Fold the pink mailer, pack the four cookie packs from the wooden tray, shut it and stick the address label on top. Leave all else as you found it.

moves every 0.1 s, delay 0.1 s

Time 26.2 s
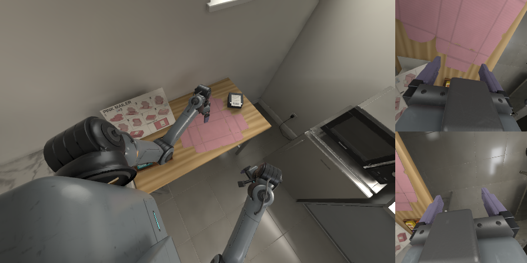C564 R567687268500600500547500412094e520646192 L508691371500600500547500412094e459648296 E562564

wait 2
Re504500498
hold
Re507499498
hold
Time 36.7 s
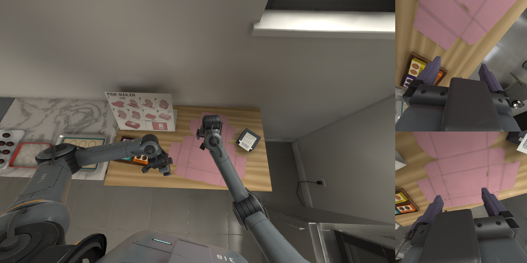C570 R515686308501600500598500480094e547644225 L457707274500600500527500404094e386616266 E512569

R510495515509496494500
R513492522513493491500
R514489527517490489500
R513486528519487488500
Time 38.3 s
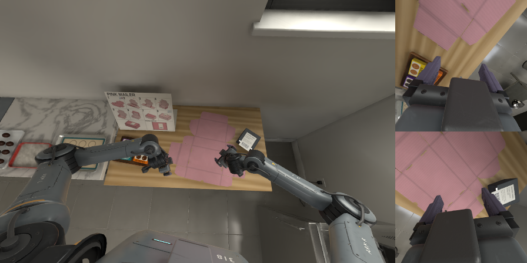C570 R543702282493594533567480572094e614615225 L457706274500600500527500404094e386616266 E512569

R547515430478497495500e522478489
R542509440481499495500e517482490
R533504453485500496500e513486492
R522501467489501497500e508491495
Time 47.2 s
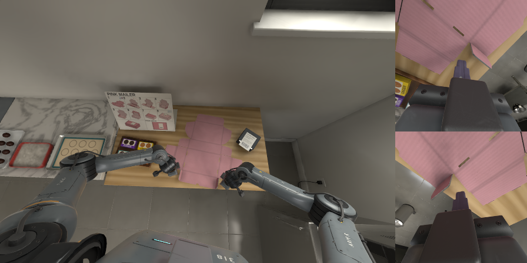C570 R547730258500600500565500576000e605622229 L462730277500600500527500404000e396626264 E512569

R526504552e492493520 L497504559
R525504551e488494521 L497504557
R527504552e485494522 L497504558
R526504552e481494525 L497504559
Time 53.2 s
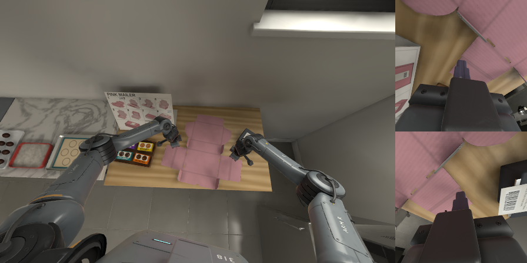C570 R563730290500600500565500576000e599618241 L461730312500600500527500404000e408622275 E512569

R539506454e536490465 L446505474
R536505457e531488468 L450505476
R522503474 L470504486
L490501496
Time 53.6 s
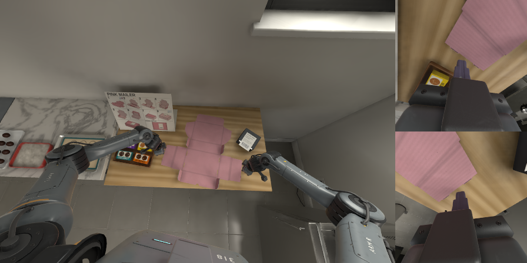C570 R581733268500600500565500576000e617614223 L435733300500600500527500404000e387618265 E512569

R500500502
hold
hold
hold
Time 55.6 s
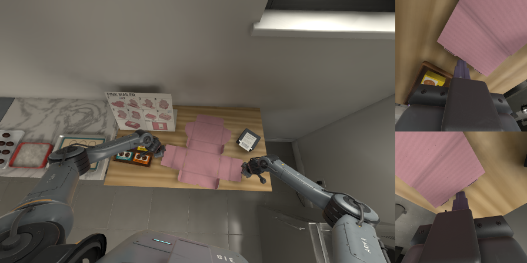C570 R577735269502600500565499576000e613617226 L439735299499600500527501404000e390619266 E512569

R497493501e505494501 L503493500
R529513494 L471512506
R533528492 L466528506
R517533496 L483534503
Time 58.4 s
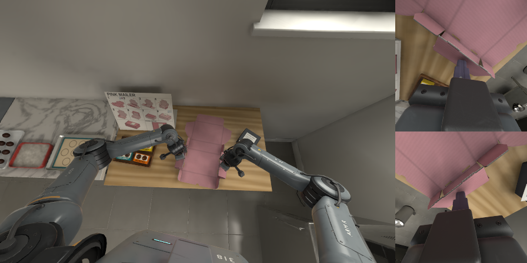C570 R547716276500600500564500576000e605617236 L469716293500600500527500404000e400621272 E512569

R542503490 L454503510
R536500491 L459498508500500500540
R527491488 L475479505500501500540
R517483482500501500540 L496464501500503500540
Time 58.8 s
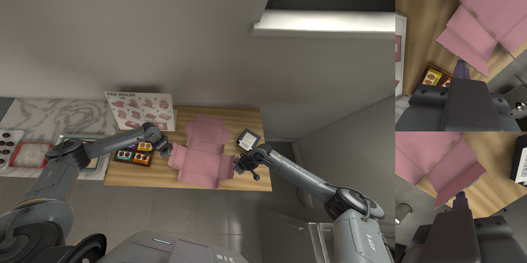C570 R564716272500600500565500576000e616612228 L451715296500600500527500404000e388615269 E512569

R500479477502506500500 L525473496500508500540
R484480473503511500500 L549491490500513500540e535506522
R474489473505518501500 L561500487500515500540e548504529
R469499477507523501500 L559503489500515500540e552502528
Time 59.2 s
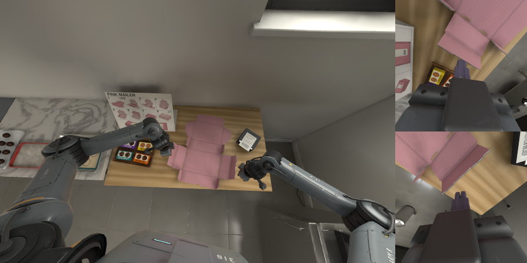C570 R562707261500600504573497568016e620611220 L464706293500600500512500401000e399615277 E512569

R466504477507525501500e492516493 L554511489500514501540e552507518
R466504477507525502500 L549520490500512500540e549513507
R468505478507525502500 L541528492500510500540
R467508479508525502500 L532535493500508500540
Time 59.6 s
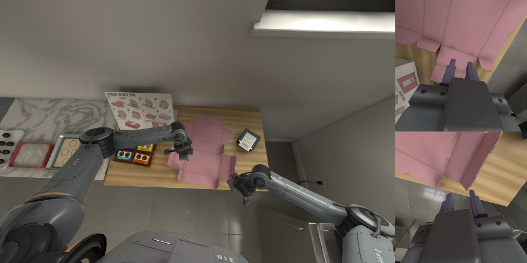C570 R547709251501599515594493535040e615619217 L488713289500600500492500400042e421619282 E512569

R468513483509525503500 L526539495500506500540
R472518486510525504500e489511499 L524540496500505499530
R476521489510524504500e487504519 L524540496500505499500
R480522492510522504500 L522537497501505500500
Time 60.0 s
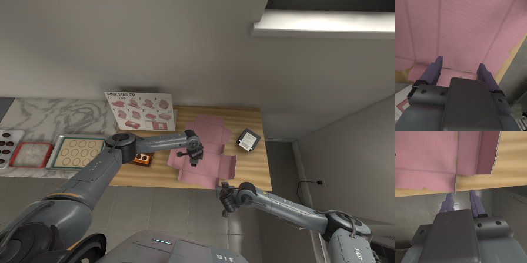C570 R534715243505596527600496495040e609626217 L500730287500600499483499402094e436626277 E512569

R489515497507513503500 L514523498
L504507499
hold
R500500500500500500500
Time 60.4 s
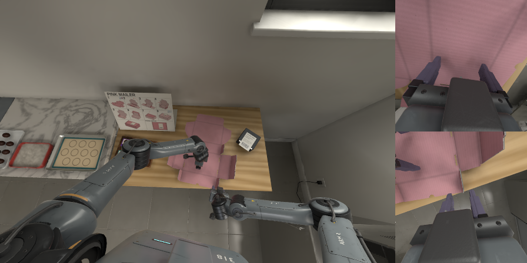C570 R530720242507594534598500479040e605626223 L504738286500600500479500402094e442628275 E512569

hold
R500501500500500500493 L500501500
R501510505 L500506501
R503520509 L501512501
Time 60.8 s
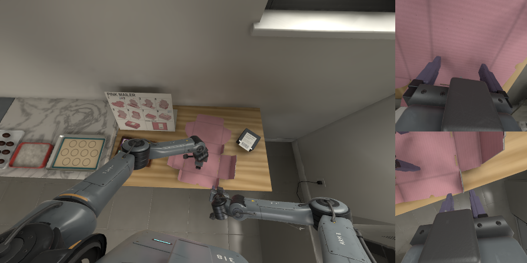C570 R530721242507594534598500479040e605626224 L504739286500600500479500402094e443628274 E512569

R503522509 L501512501
R502519507500499500493 L501509500
R501511505 L499507501
R501503502500500500493 L499509500
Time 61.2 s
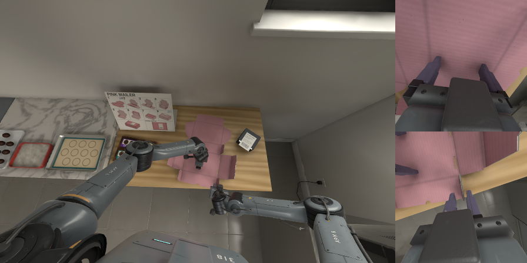C570 R531730246507594534598499480026e602628225 L505743286500600500479500402094e445629273 E512569

L499510500
R500500499500500500493
hold
R501499500500500500496
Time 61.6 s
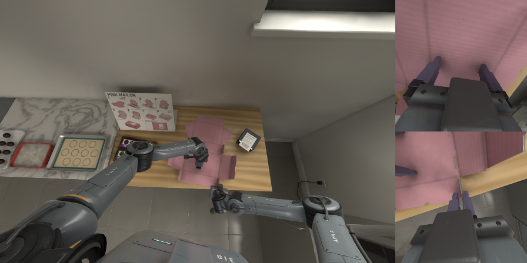C570 R531731246507594534598500480012e602628224 L505743286500600500479500402094e446629273 E512569

hold
R501499500500500500497
hold
R501499500499500500500
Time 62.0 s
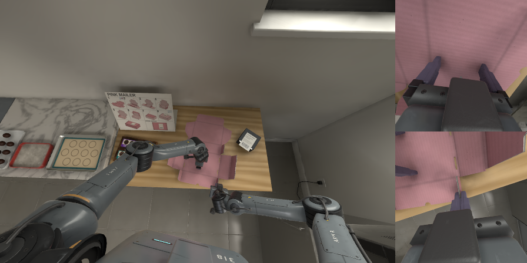C570 R531730246507594534598500480002e602628224 L505743286500600500479500402094e446629273 E512569

R500498502493500502500e504503489
R501496505487500503497e502507482
R502495508483500504500e495511484
R503495509481500504500e487512495
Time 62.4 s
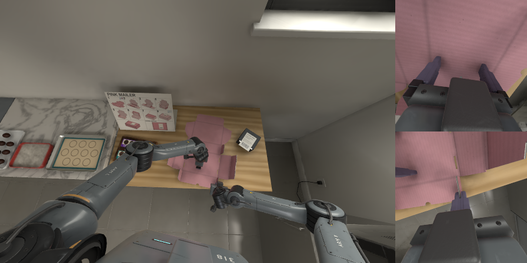C570 R531729248504598520598500479002e602631218 L505743286500600500479500402094e445629273 E512569

R503496510481500504504e483509509
R504497513477500505500e478503524
R505496515474500506500e474497537
R504498511482500504500e482495529
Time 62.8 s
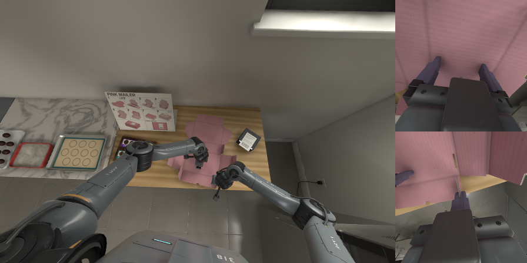C570 R532726252497599485598500479002e592633228 L505743286500600500479500402094e446629273 E512569

L499510500
hold
hold
R501501501
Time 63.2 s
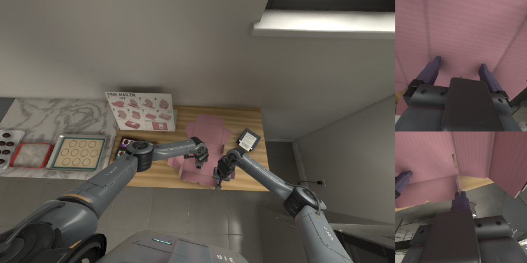C570 R532725254494597475598500479002e591632231 L505742286500600500480500402094e445629273 E512569

hold
hold
R502501507500500500508
R504501513e498493512
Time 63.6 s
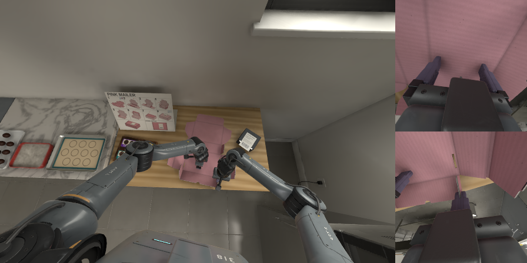C570 R532725254494596474598500479002e590632231 L505742287500600500480500402094e446629273 E512569

R505502520e498490517
R506503525502500499508e495492516
R506506526
R506508524
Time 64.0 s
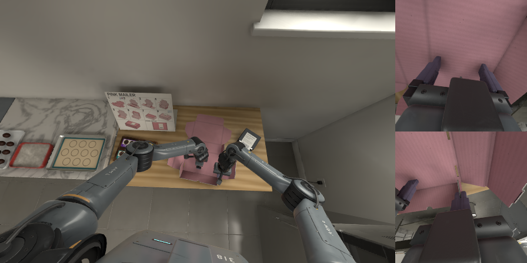C570 R534726263494596473598500480003e588629238 L505742287500600500480500402094e446629273 E512569

R506510523
R505512521
R504512516
R504510512
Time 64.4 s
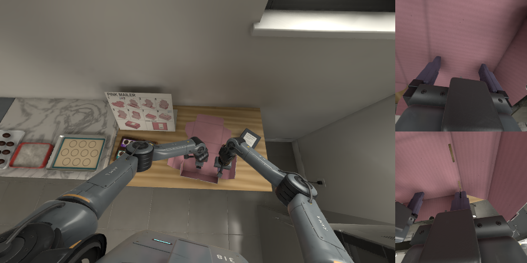C570 R536731271495596473598500480003e582628242 L505742287500600500480500402094e446629273 E512569

R503507507
hold
hold
R501501502501500500521
hold
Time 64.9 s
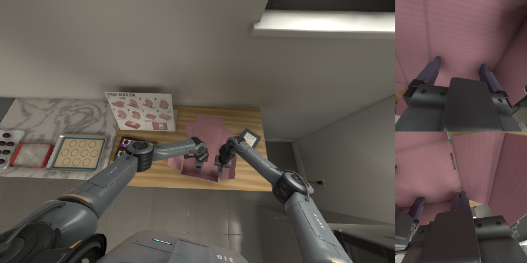C570 R536732272494596474598500480003e581628243 L505742287500600500480500402094e446629273 E512569

hold
R501501501
hold
hold
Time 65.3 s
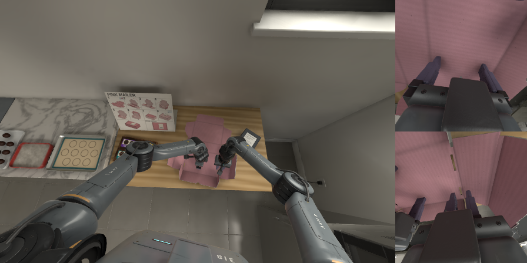C570 R536732273494597475598500479024e581628243 L505742286500600500480500402094e446629273 E512569

R500500498502500499500
R499497490509500498500
R497492481516500496500
R496489475521500495503
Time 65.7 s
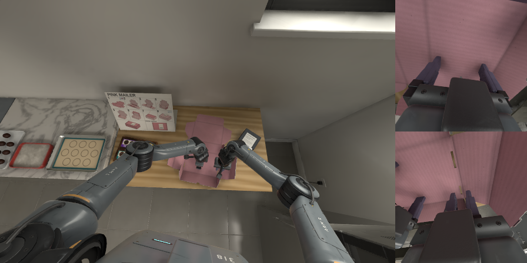C570 R536731269498599488598499479024e589629236 L505742287500600500480500402094e445629273 E512569

R493487474525500496500
R494486473524500496500e531496472
R494486476521500496500e522490489
R494487480519500496500e515486505
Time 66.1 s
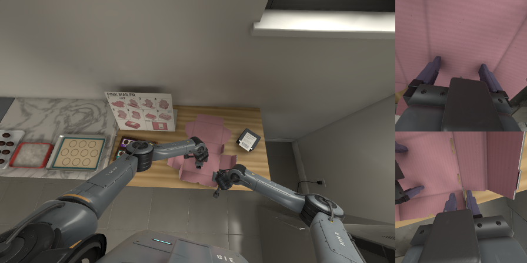C570 R533724258505597523598500479027e602628225 L505742287500600500480500402094e445629273 E512569

R498492485513500497500e508488509
hold
hold
hold
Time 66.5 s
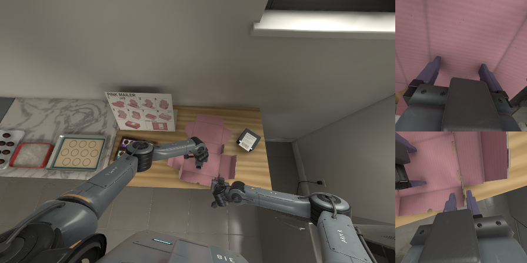C570 R532723254508594534598500479027e604625227 L505743287500600500480500402094e446629273 E512569

R500506499
R500511499500500500495
R500508500
hold
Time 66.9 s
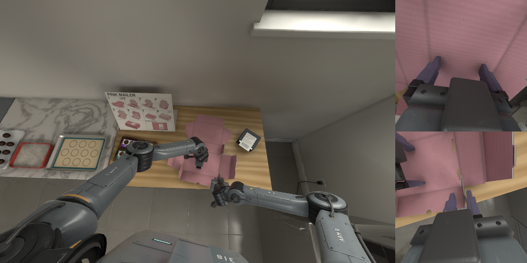C570 R532725254507594534598500479026e603625228 L505743287500600500480500402094e446629273 E512569

R501500500500500500495
hold
R501500499500500500495
hold
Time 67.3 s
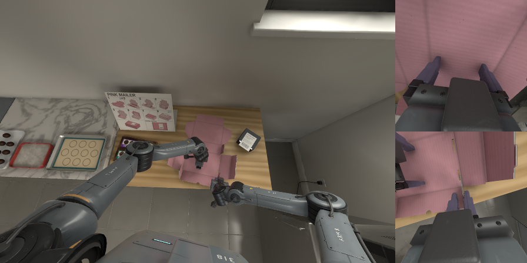C570 R532726254507594534598500479012e603625228 L505743287500600500480500402094e446629273 E512569

R501500499500500500497
hold
R501500500500500500497
hold
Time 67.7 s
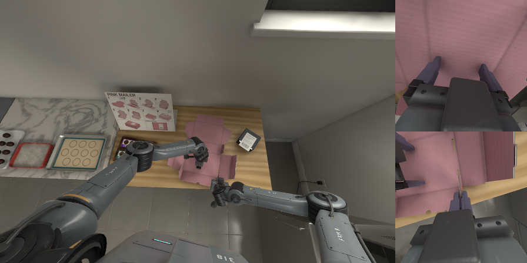C570 R532726254507594534598500479002e603625228 L505743287500600500480500402094e446629273 E512569

hold
R499500501499500501500
R499500504493500502497
R500500509486501504500e495513483
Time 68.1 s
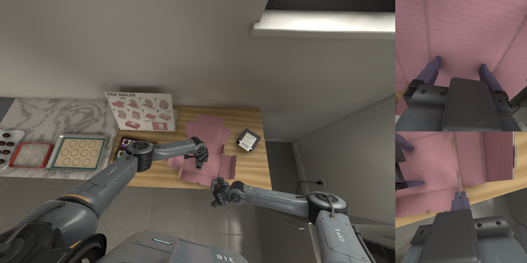C570 R532725255507595529598499480002e603627225 L505743287500600500480500402094e445629273 E512569

R501501512481501505500e487513495
R502502513478500505505e480509512
R502504515476500506500e475503525
R503506516473501506500e469497536
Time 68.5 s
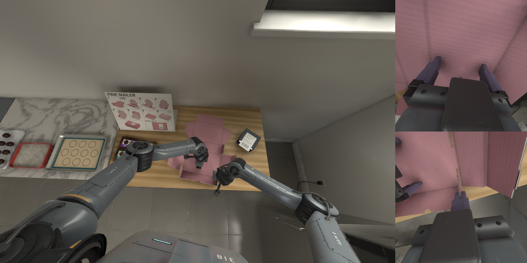C570 R534725260499600493598500480002e595630229 L505743287500600500480500402094e446629273 E512569

R503507516480501504500e473492535
R503509516493501502500e484493522
R504512517500501500500e490496512
R504514518502501500505
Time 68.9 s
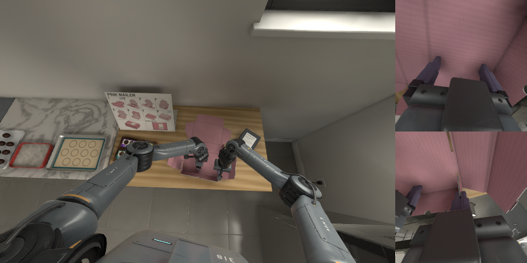C570 R535727267495596472598500480003e585627241 L505742287500600500480500402094e445629273 E512569

R503514516
R502513513
R501510509
R501506505
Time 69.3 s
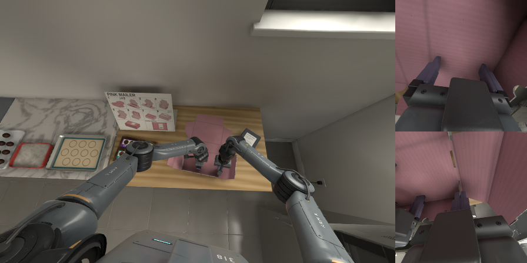C570 R536732272494596473598500480003e581627244 L505742287500600500480500402094e445629273 E512569

hold
hold
R500502502502501499504 L499509499
L498504500
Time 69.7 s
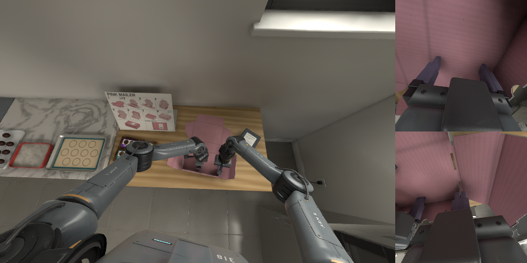C570 R536732273494596473598500480002e581627244 L505742287500600500480500402094e445629273 E512569

L498496501
R500502502502500500500 L498476501
L496457502501500500493
L483452503505500499500
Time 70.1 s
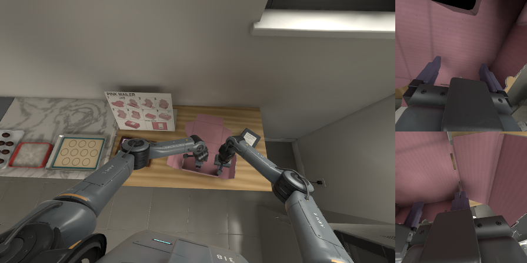C570 R536732273495596474598500479002e581627244 L504735287500600500479500402094e442628275 E512569

L468454503509501498500
L452468503514501497500
L445483503517500496500
L453500499513500497493
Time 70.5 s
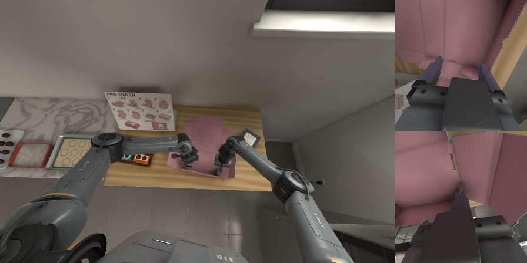C570 R536732273495597475598500479002e581627244 L489718288504598517479518404087e419622279 E512569

L468511499509500498500
L485513500505500499492
L495511500
L500510500e505501502
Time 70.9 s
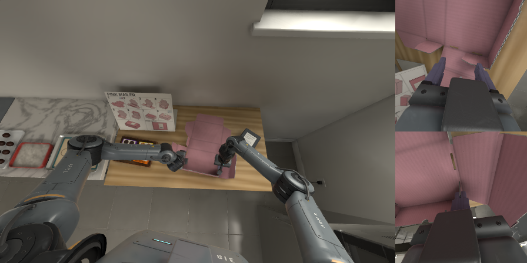C570 R536732273495597475598500479002e581627244 L477722288506596529480529407072e402619276 E512569

R500502499500500500516 L500511499
hold
hold
L500509499
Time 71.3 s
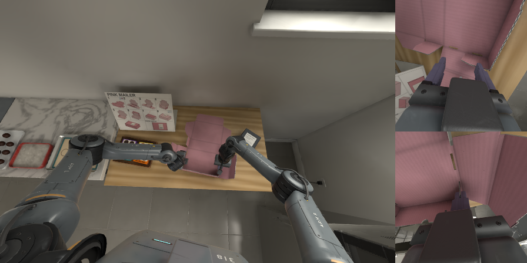C570 R536732273494596474598500479004e581627244 L477723288506596527479528406071e403619276 E512569

R501501499
hold
R501498501501500500517
R503478511
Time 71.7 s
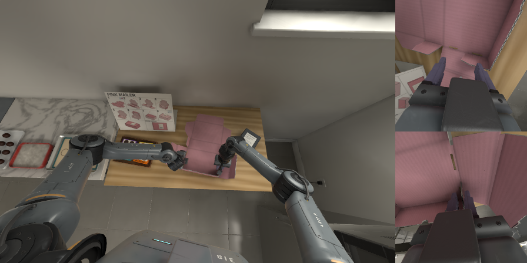C570 R536732273494597475598500479032e581627244 L477723288506596527479527406071e404619276 E512569

R506457526502500499500e513477517
R511463547506500498500e504472525
R515482561508500498500e488477526
R515492568509500498500e476481526
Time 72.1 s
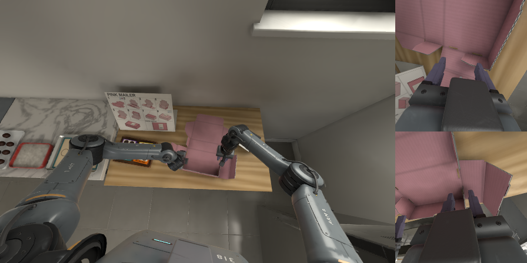C570 R540719293496598483598500479035e582618253 L477723288506596527479527406071e404619276 E512569

R514495567509500498493e469482525
R509509542506500499500
R503526512
R500533496
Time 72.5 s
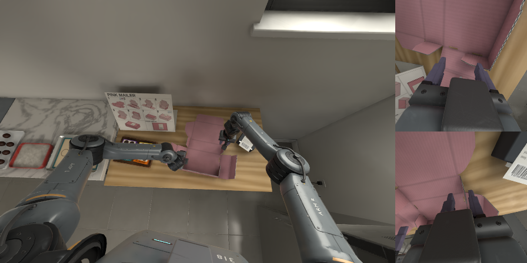C570 R544722312498600491598500479030e568614260 L477723288506596526479527406071e404619276 E512569

R500529495500500500493
R501517497
R500507498500500499493
R501501500
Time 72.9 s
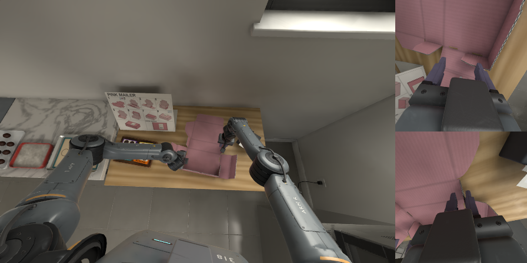C570 R544730311498600491598500479016e558616259 L477723288506596527479527406071e404619276 E512569

R500500499500500500494
hold
R501500499500500500497
hold
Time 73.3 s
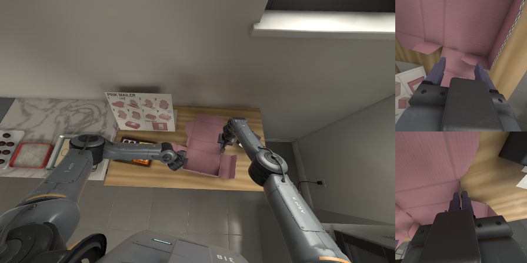C570 R544730311498600491598500479003e558616259 L477723288506596527479527406071e404619276 E512569

R501501499501500500497
R501501498504500499500
R501499496508500498500
R501498495510500498504
